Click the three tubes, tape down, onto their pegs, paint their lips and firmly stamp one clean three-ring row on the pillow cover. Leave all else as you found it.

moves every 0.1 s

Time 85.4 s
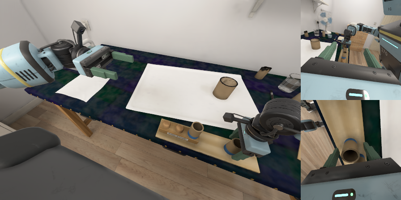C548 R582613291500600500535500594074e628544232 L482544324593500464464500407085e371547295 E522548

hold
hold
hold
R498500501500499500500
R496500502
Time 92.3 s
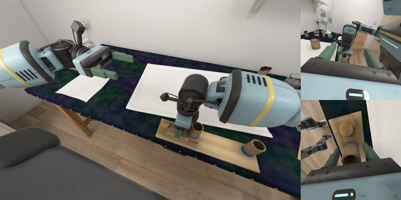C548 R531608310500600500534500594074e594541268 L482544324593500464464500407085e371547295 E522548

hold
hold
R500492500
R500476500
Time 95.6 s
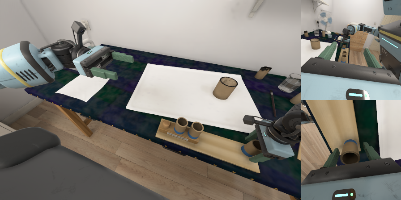C548 R599614290500600500535500594074e632543223 L482545324593500464464500407085e371547295 E522548

R500500500500500500460
R500500500500500500460
R500500500500500500460
R500500500500500500460
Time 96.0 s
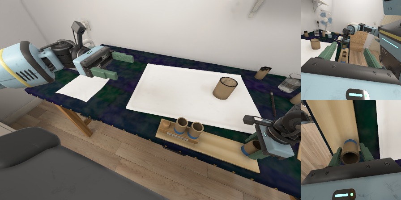C548 R599614290500600500535500594046e632543223 L482545324593500464464500407085e371547295 E522548

R500500500500500500460
R500500500500500500490
R500497500500500500490
R500484500500500500490
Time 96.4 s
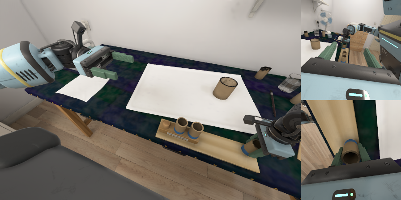C548 R599613290500600500535500594042e632543223 L482545324593500464464500407085e371547295 E522548

R500468501
R500456501
R498450501
R491454503e497480506
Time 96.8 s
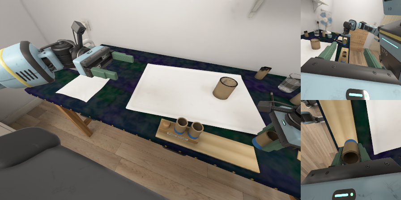C548 R598594290500600500535500594042e632537222 L482545324593500464464500407085e371547295 E522548

R480463506e493479513
R466479511e489488525
R454493515e485492533
R449501516
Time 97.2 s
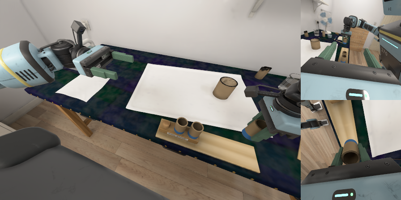C548 R582586295500600499535500594042e628531231 L482544324593500464464500407085e371548295 E522548

R448500516
R448501515
R449500516
R449500516
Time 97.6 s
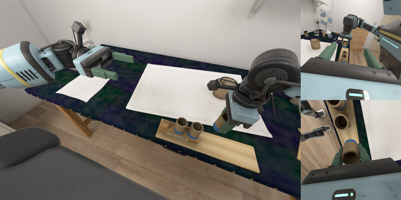C548 R560587302500600499535501594042e617530248 L482545324593500464464500407085e371547295 E522548

R449500516e467496534
R449500516e464494532
R449500515
R449501515
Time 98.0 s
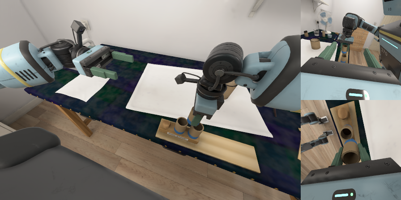C548 R538586309501600499535501594042e601528262 L482544324593500464464500407085e371547295 E522548

R449500516
R451503515
R457506513
R474514508
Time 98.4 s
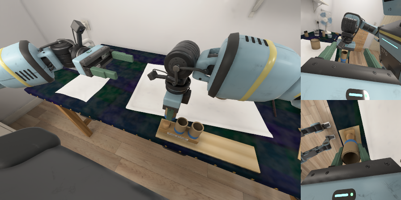C548 R518588315501600499535501594042e583529272 L482544324593500464464500407085e371547295 E522548

R490522503
R499526500
R501525500
R500515500
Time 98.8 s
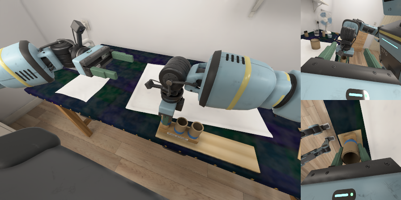C548 R517599315500600499535501594042e581535274 L482544324593500464464500407085e371547295 E522548

hold
R500500499
hold
R501501500
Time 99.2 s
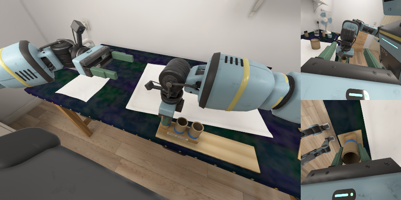C548 R517599315500600499535500594042e581536274 L482544324593500464464500407085e371547295 E522548

R502505499
R503509498
R502511499
R501511500
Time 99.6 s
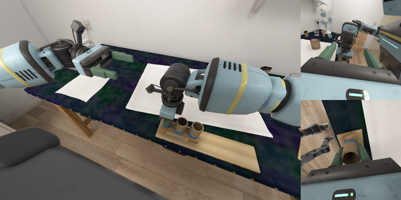C548 R518603315500600499535501594042e582537274 L482544324593500464464500407085e371547295 E522548

R500511500
R499511500
R500511500e499501500
R500510500e499501500
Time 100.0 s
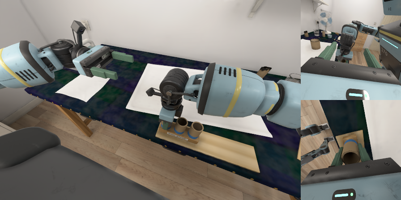C548 R518607315500600500535500594042e581540274 L482544324593500464464500407085e371548295 E522548

R500514500
R500517500
R500517500
hold
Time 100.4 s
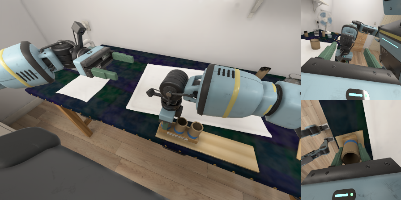C548 R518607315500600500535500594043e581540275 L482545324593500464464500407085e371548295 E522548

hold
hold
R500509500
R500503500
R500498500
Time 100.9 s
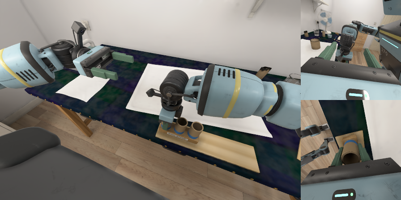C548 R518607315500600500535500594042e581540274 L482545324593500464464500407085e371547295 E522548

R500493500
R500492500
hold
hold
hold
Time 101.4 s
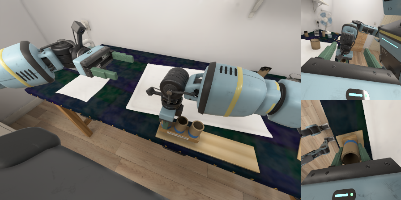C548 R518606315500600500535500594042e581539274 L482544324593500464464500407085e371547295 E522548

R501484499
R501467499
R500454500
R500449500501500501500
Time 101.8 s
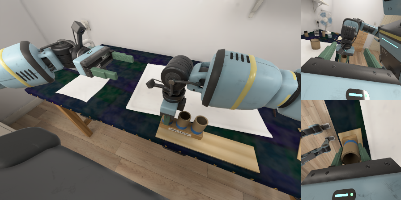C548 R518594315500600500535500594042e582533273 L482545324593500464464500407085e371547295 E522548

R501448499502500505500
R502453498503500510500
R503465497505500514500
R503475497506500516500
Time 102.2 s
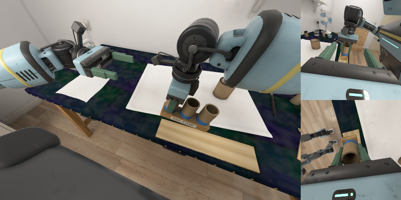C548 R519574314486599505535500594042e590526269 L482545324593500464464500407085e371547295 E522548

R503481497506500517500
R503482497506500517500e529508483
R503482497506500516500e528507483
R503481496506500516500
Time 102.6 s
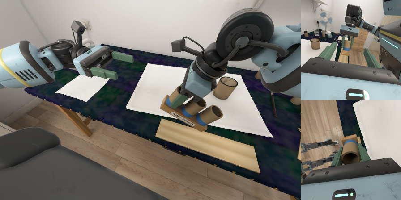C548 R520566312462591514535500594042e603529261 L482544324593500464464500407085e371547295 E522548

R503481496507500517500
R504482496506500517500
R504481497506500517500
R503480497506500517500
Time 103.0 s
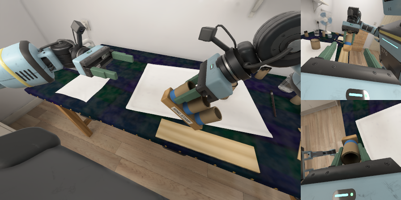C548 R521558311440577523535499594042e613536253 L482544324593500464464500407085e371547295 E522548

R504480496506500517500
R504480496506500517500 L502500499
R504480496506500517500 L514500494
R504480496507500517500 L528500489
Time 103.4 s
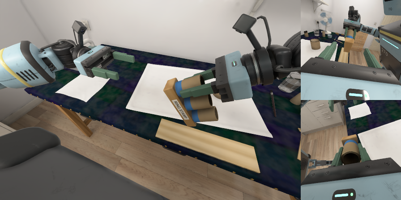C548 R523549309423556529535500594042e620545246 L484544323593500464464500407085e372548296 E522548

R505480496507500517500 L539500484
R506480495506500517500 L544500483e521503521
R506479496506500517500 L540499484
R505479496507500517500 L532499487499500500500
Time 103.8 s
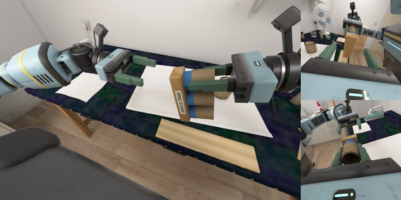C548 R525541307412532534536500593042e623554239 L501544316593500463463500407085e380549304 E522548

R506479496507500518500e504521486 L518500492
R506479495506500517500e502521488
R506481496505500515500e499520492 L500500500
R504485497505500512500e498519494
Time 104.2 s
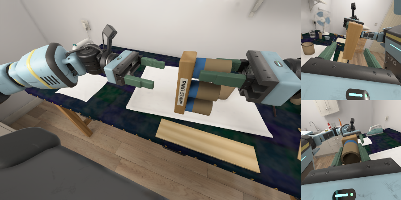C548 R528532306407507536536500593042e624563234 L506544314593500464464499407085e383550306 E522548

R503492498503500507500
R501497499
hold
hold
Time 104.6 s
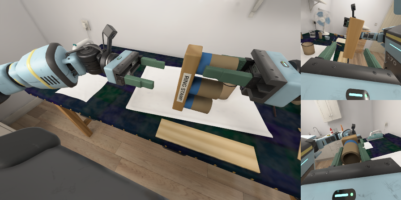C548 R529530305407500536536499593042e624565233 L506544314593500464464499407085e383550306 E522548

L514502493
L527505487
R500500500500500501500 L534505484501501500500
L534504485e526500517
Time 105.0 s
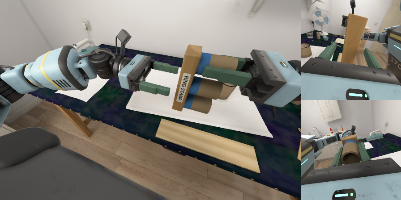C548 R528530305407500536536500593042e624566233 L517546309593500463463500407085e390552311 E522548

L531502486
L527501488
L526500489
L526500490
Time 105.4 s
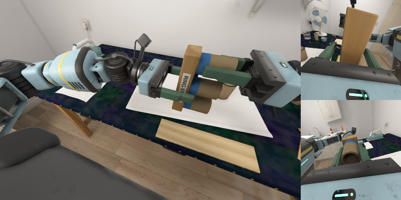C548 R528530305407500536536500593042e624566233 L530546304593500462462500407085e400551317 E522548

L525500490
L523500491
L514500495
hold
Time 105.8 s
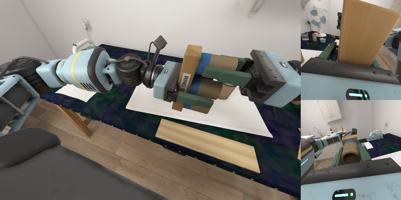C548 R528530305407500536536500593042e624566233 L537546301593500463463500407085e409551320 E522548

R500499500
hold
L500500499500500500460
L500500499500500500460
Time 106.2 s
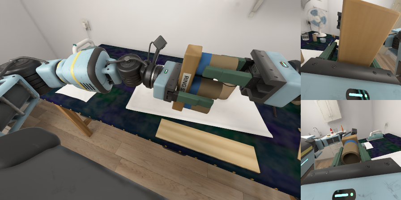C548 R529530305407500536536500593042e624566233 L537546301593500463463500407075e409551320 E522548

L500500500500500500460
L500500500500500500460
L500500500500500500460
L500500500500500500490
L500500500500500500490
L500500500500500500490
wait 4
R500500500500500500523
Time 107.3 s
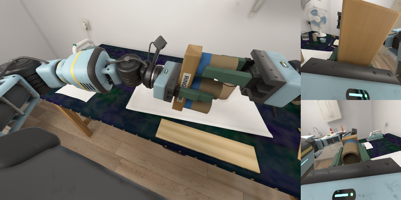C548 R529530305407500536536500593042e624566233 L537546301593500463463500407050e409551320 E522548

hold
hold
hold
R508500496 L493496503
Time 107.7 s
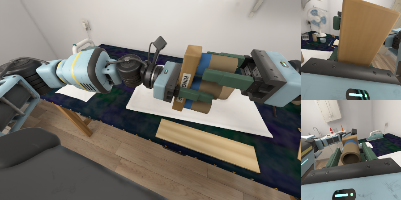C548 R529530305407500536536500593065e624566233 L537546301593500463463500407050e409551320 E522548

R523500490 L480490508
R537500485 L467485512
R546501481500500499500 L459482515e463489484
R548504479498500495500 L459481516
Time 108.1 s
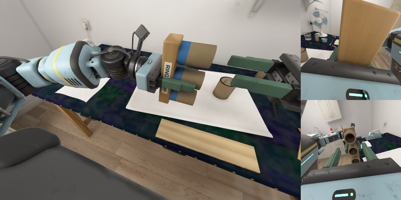C548 R543530299407501536536499593065e628568222 L525541306593500463463500407050e397548316 E522548

R547509477496500489500 L464483514
R545512476494500485500 L476489510
R544514476493500483500 L489495505
R543515476493500482500
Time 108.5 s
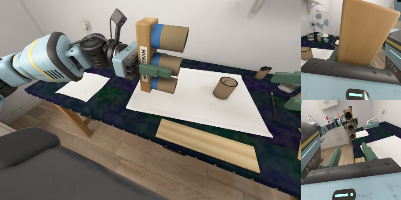C548 R562535289409521536537500593065e634560206 L514536310593500463463500407050e389546311 E522548

R543515475493500482500
R543514475492500482500
R544514475492500481500e503479477
R541513478493500483500
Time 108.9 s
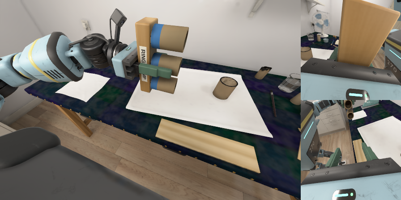C548 R581541278419548532537500593065e636551194 L514536310593500463463500407050e389546311 E522548

R535511481494500485500
R524508486496500489500
R511503494
hold
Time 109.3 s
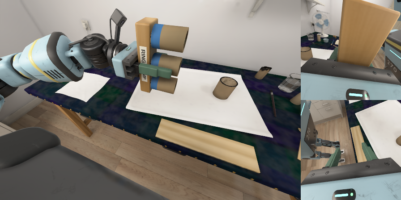C548 R592544272427562530537499593065e636548189 L514536310593500463463500407050e389546311 E522548

hold
hold
E492499
E470497
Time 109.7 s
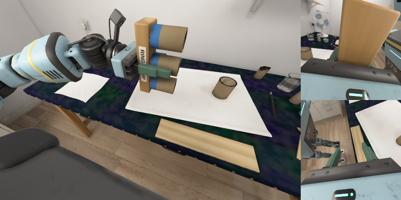C548 R591544274427562528536499593065e637548192 L513536311593500464464500407050e388546309 E521548

E438495
E404492
E378490
E364488
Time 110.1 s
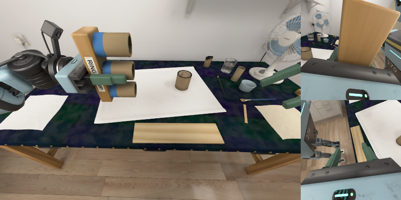C546 R567545306422562497496499600065e642549249 L481537309600500504504500400050e367547258 E497546

E365488
E380490
E407492
E444495
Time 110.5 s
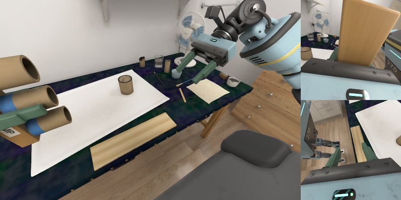C543 R524546329433562460449499586065e617549314 L447538290586500551551500414050e370548191 E469543

hold
hold
hold
hold
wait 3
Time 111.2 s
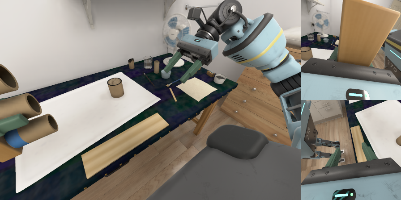C543 R518546330435562456444499583065e612549321 L443538287583500556556500417050e373548184 E466543

B500498500
B501496499
B502493499
B504490498
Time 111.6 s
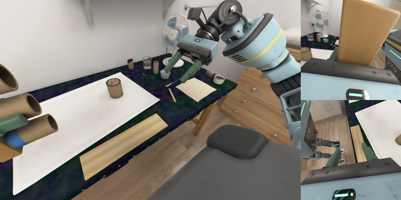C543 R518546330435562456444499583065e611549320 L443538287583500556556500417050e373548183 E466543

B505488498
B505485497
B506482497
B507480497
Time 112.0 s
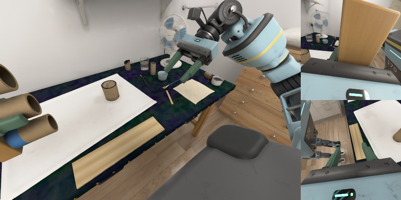C543 R518546330435562456444499583065e611549320 L443538287583500556556500417050e372548183 E466543

B508478496
B508475496
B509473496
B510471495
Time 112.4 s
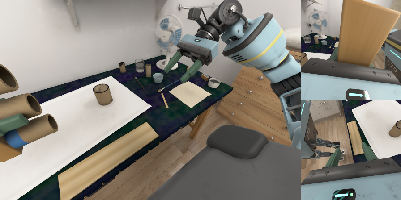C543 R518546330435562456444499583065e610549319 L443538287583500556556500417050e372548182 E466543

B510469494
B511467494
B512466494
R501500500 B512464494
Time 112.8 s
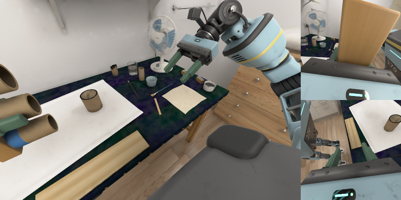C543 R518546330435562456444499583065e610549319 L443538287583500556556500417050e372548182 E466543

B512463494
B513462494
B513461493
B513460493
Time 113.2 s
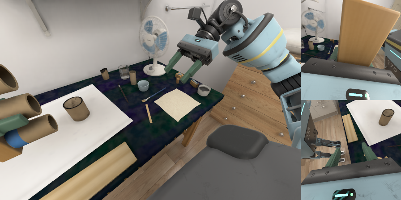C543 R518546330435562456444499583065e610549319 L443538287583500556556500417050e372548181 E466543

B513460493
B514460493
B514460493
B514460494
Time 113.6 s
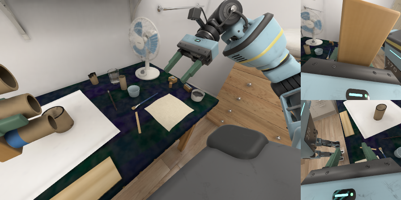C543 R518546330435562456444499583065e610549319 L443538287583500556556500417050e372548181 E466543

B513460494
B513461493
B513461493
B513462494
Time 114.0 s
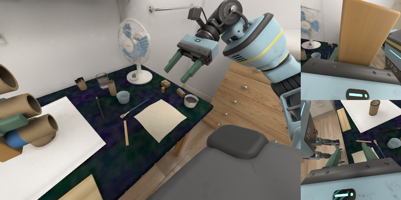C543 R518546330435562456444499583065e610549319 L443538287583500556556500417050e372548182 E466543

B512463494
B512465494
B511467494
B511468494
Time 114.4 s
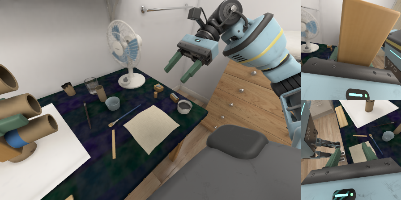C543 R518546330435562456444499583065e610549319 L443538287583500556556500417050e372548182 E466543

B510470495
B510472495
B509474496
B508476496
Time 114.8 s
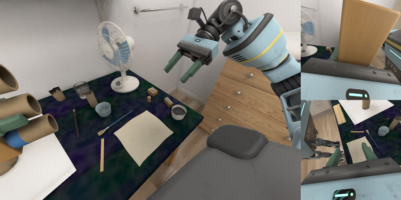C543 R518546330435562456444499583065e611549319 L443538287583500556556500417050e372548182 E466543

B507478496
B506481496
B506483497
B505486498
